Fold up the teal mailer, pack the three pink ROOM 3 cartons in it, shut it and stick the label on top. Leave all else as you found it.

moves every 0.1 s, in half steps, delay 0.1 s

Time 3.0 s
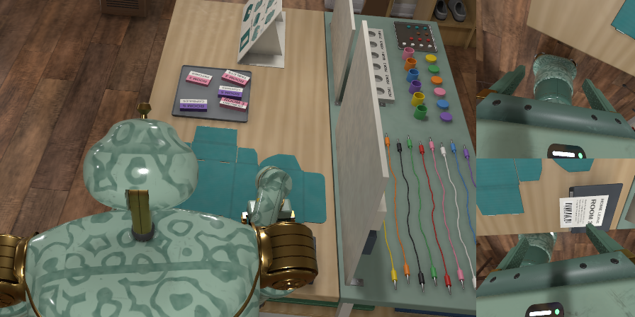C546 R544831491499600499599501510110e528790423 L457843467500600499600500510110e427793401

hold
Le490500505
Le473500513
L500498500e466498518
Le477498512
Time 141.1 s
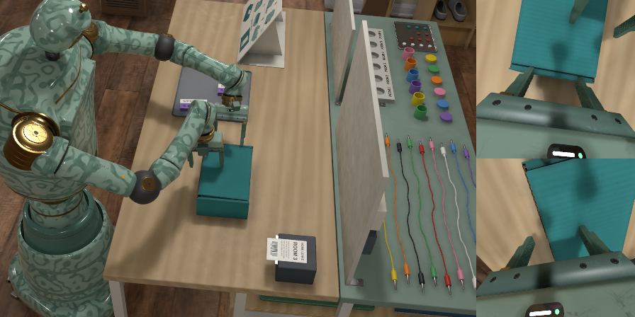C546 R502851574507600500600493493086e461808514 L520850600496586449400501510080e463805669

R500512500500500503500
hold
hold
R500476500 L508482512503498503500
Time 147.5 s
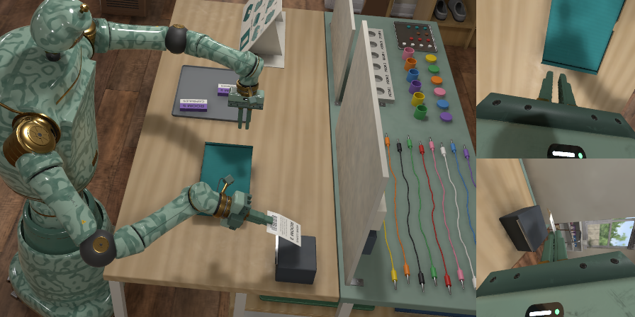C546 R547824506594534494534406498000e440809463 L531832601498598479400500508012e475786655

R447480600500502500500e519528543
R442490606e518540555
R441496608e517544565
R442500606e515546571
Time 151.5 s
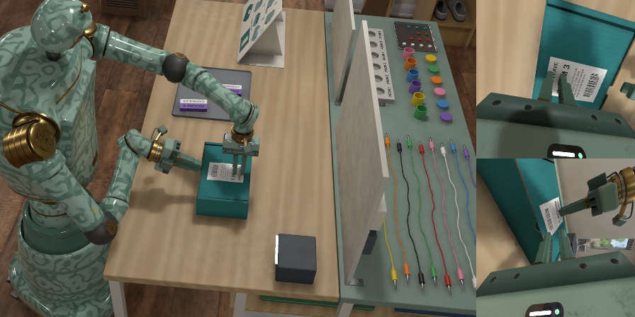C546 R496842562594534494534406498014e429839495 L527847566498598479400500508012e476794630

R470484437e480488435 L449514506
R473484439 L479528503
R484492460 L496522499
L497508500
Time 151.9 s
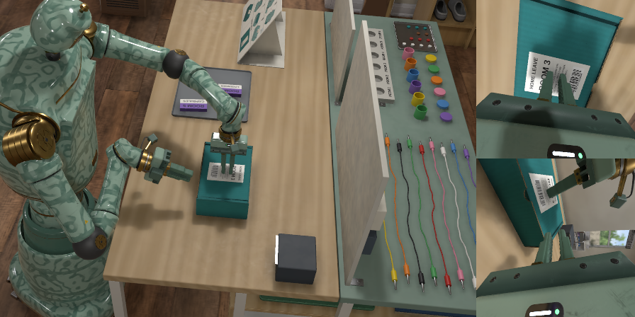C546 R491839551594534494534406498014e425837485 L519850567499598479400500508011e475797635

L494494500
L489480501
L462478501
R497498500 L438492504e497498543
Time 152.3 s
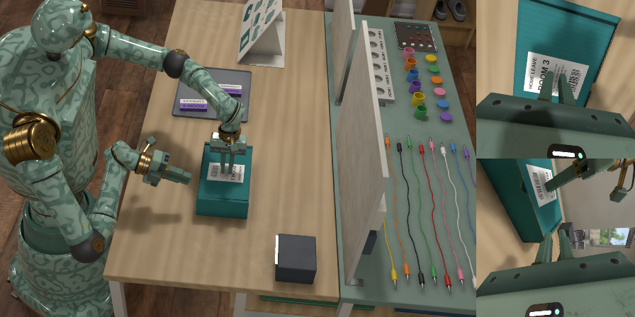C546 R490839549594534493534406498014e425837484 L518847567498598479400500507012e475796638

L452514506
L479528503
L494524500
hold
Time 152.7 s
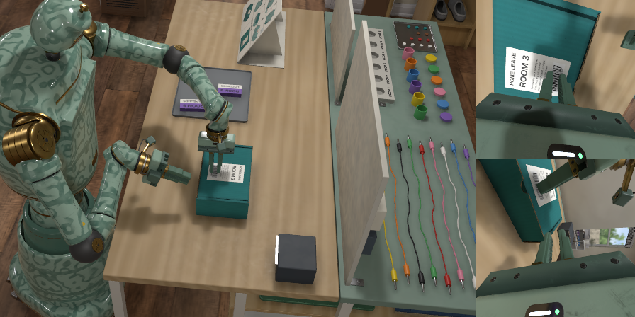C546 R490839549594534493534406498014e425837484 L509850567498598479400500507012e475797642

hold
hold
hold
hold
R499492480500500500540 L498478499
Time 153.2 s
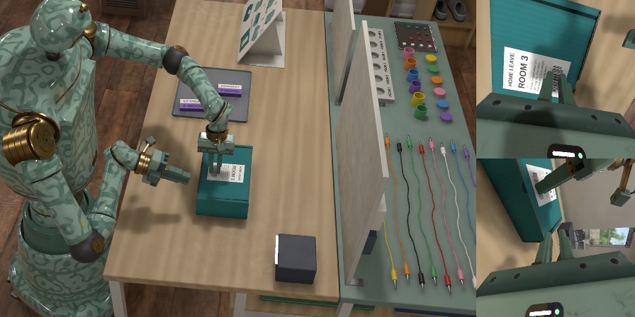C546 R490839549594534493534406498014e425837484 L509850567499598479400500508012e475797642

R496486462500500500540 L500448506500500500540
R495484454500500500540 L502438534500500500540
R494484455 L503452566500500500540
R494482455 L506460582499500502512
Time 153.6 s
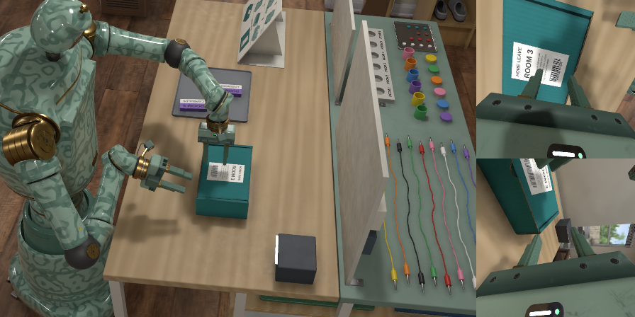C546 R490836541594534493534406498059e423835477 L510841572499598479400500507052e476793645

R496484456e491472452 L506462585
R498490472 L506462582
L507460583
L507462583
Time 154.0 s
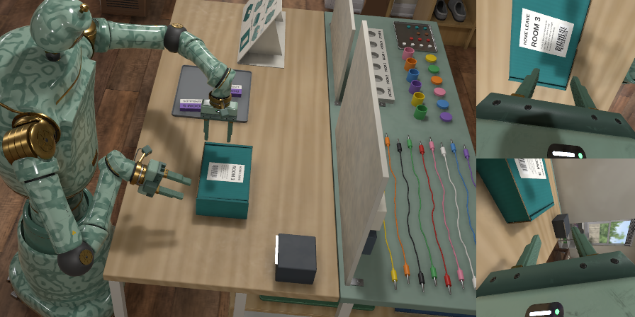C546 R489834534594534494534406498059e421830469 L511833590498598478400500507060e473788660

L505466576
L503476548
hold
L499500502
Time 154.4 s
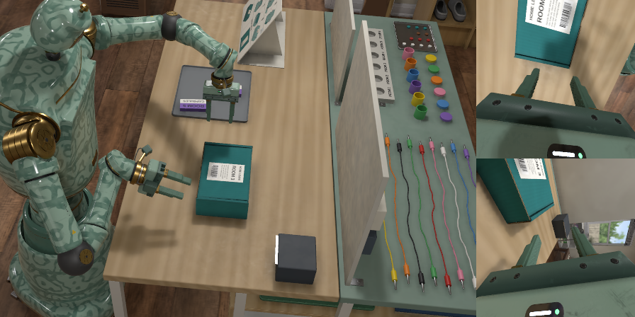C546 R489834534594534493534406498059e421830469 L512827602498598478400500508060e469784670

hold
hold
hold
hold
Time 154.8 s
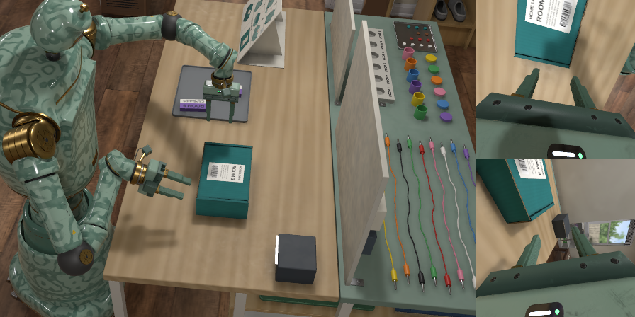C546 R489834534594534493534406498059e421830469 L512827602498598479400499508060e469784670

hold
hold
hold
hold
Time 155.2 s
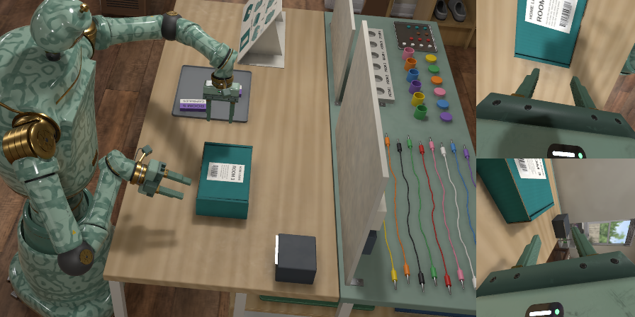C546 R489834534594534493534406498059e421830469 L512827602498598479400499507060e469784670

done
